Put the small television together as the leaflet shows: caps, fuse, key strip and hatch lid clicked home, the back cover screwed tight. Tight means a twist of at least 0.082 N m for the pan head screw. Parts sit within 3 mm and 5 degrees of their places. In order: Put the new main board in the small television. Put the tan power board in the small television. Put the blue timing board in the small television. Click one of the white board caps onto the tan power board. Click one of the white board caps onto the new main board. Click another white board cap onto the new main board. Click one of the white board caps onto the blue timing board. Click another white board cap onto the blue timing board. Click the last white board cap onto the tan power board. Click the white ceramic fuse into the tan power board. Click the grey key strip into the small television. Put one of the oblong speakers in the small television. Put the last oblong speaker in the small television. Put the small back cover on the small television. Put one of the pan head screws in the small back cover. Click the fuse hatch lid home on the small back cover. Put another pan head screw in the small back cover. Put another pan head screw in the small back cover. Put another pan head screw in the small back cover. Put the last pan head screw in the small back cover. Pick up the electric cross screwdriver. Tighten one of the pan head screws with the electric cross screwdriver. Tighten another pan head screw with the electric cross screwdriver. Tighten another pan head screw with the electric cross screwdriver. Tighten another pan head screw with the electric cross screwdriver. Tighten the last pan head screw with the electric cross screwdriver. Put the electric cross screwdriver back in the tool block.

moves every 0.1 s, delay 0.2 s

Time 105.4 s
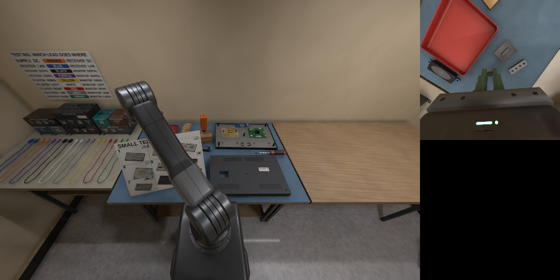C545 R413669436513599511568499427012e441561362 E500545

R529499537
R528499537
R529499537
R532499535
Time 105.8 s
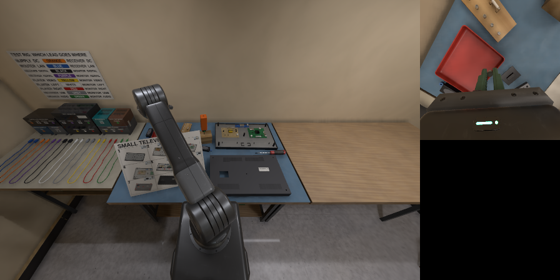C545 R424669451513599511568499427012e446566369 E500545

R535499532
R538498528
R542498523
R544499517
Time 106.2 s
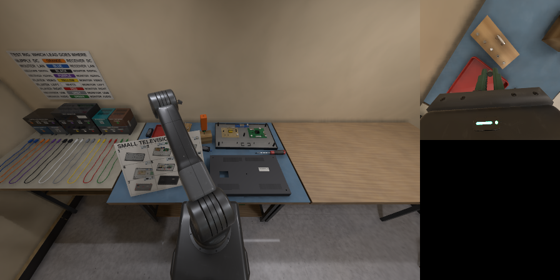C545 R438669467513599511568499427012e454575378 E500545

R546499512
R547498507
R548498503
R548499501
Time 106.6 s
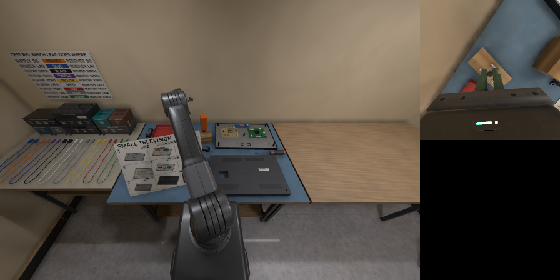C545 R460669475513599511568500427012e466576384 E500545

R548500501
R548499501
R548499500
R548499500
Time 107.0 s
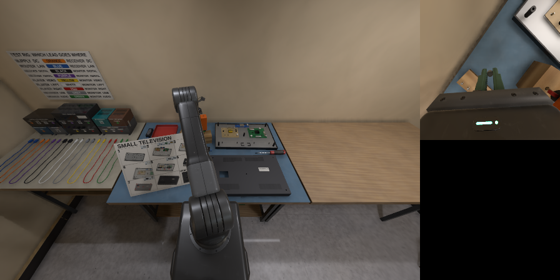C545 R478669476513599511568500427012e475573385 E500545

R548499500
R547499501
R547499501
R548499500
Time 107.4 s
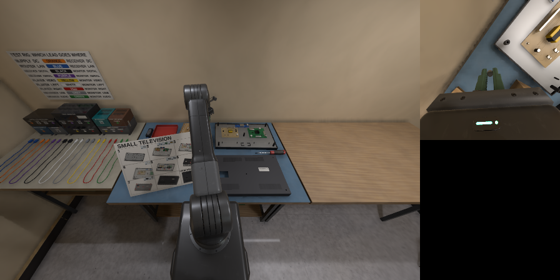C545 R499669476512599511568500427012e486571386 E500545

R548499500
R547499500
R547499500
R548499501
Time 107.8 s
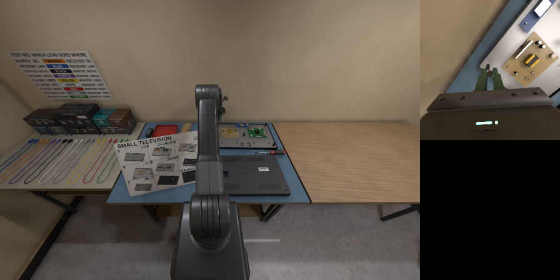C545 R521669477512599511568500427012e498572387 E500545

R547499501
R545501500
R537508500
R527514500
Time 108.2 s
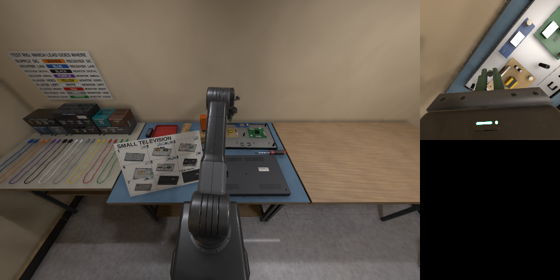C545 R542669477512599511568500427012e509576388 E500545

R514516500
R505513499501500499500
R500507499
hold
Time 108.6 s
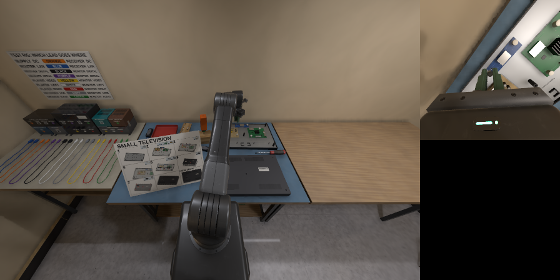C545 R554676477512599511568500427012e516584390 E500545

hold
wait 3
R498498498
hold
hold
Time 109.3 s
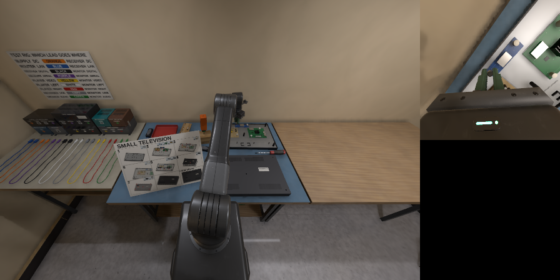C545 R554677477513598512568500427012e516584390 E500545

hold
R500503499
R500507498
R500509498
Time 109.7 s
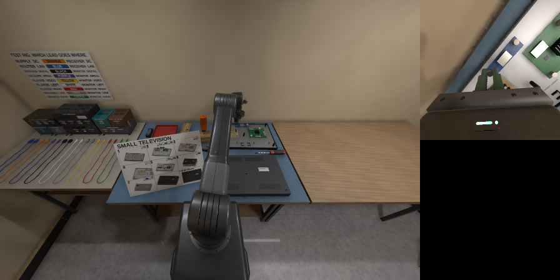C545 R554677477513598512568500427012e516584390 E500545

R500509498500500501500
R500508499
R500507499500500500500
R499506499
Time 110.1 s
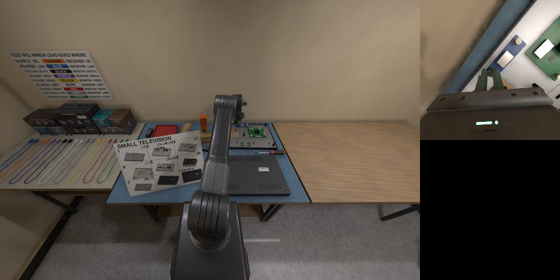C545 R554681477512599512568500427012e516586391 E500545

R499507499
R499507499
hold
R499505499
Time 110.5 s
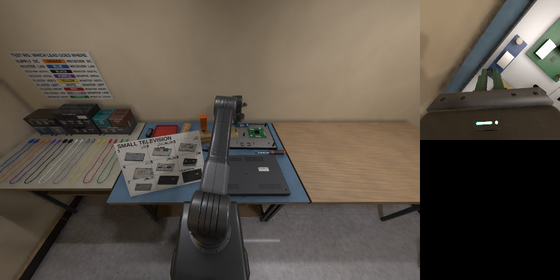C545 R555682478513598512568500427012e516587392 E500545

R499503499
R499501499
R499500499
R499499499
hold
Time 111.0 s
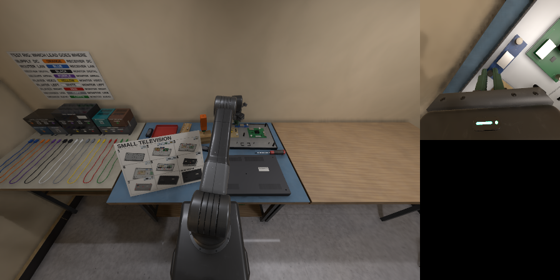C545 R555682477513599512568500427012e516587391 E500545

hold
R499499499500500500515
R499499499500500500513
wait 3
R499499499
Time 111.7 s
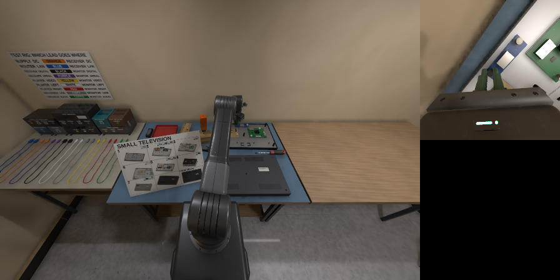C545 R554682477513599512568500427012e516587391 E500545

hold
hold
R500492499
R499484499500500500504
R496471498
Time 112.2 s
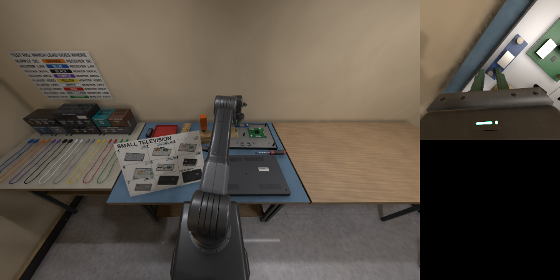C545 R554681477512599511568500427025e516586391 E500545

R491462496
R477456492499500501500
R461460490498500502500
R448474491497500502500
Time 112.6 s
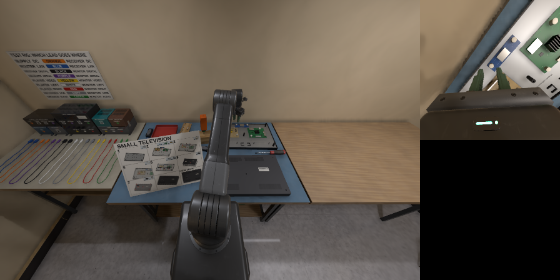C545 R551668476512599511568500427029e515579389 E500545

R439491493497500502500
R436499494498500503500
R436499494498500503500
R436499493498500502500
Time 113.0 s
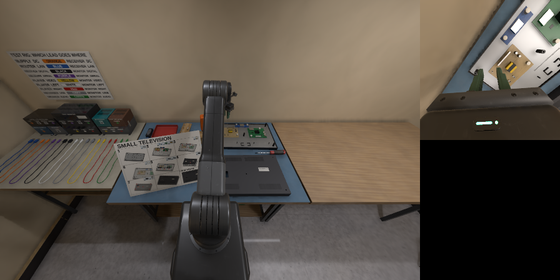C545 R524659473508599508568500427029e501566384 E500545

R436499494498500502500
R436499494498500502500
R436499494498500503500
R436499494498500503500
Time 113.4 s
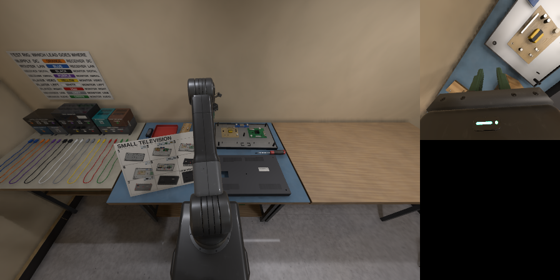C545 R499659471506600505568500427029e490564383 E500545

R437499494498500502500
R437500491498499502500
R438500486498499503500
R441499478498500503500
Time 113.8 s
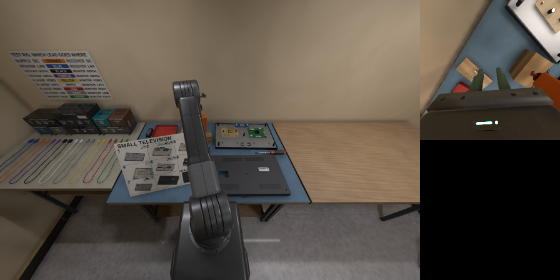C545 R470659469503600502568499427029e476566382 E500545

R444498472498500503500
R448499464498500503500
R452499459498500503500
R455498455498500503500
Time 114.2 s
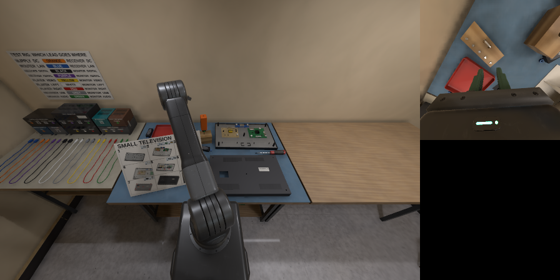C545 R444659459499600499568500427029e463565377 E500545

R456498453498500502500
R457499452498500502500
R457500453497500503500
R456502455497500503500
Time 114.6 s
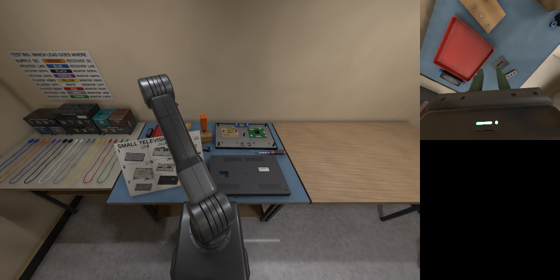C545 R423659439496600496569500427029e454556367 E500545

R454505457498500502500
R451510460498500502500
R450515464498500503500
R449520469498500503500
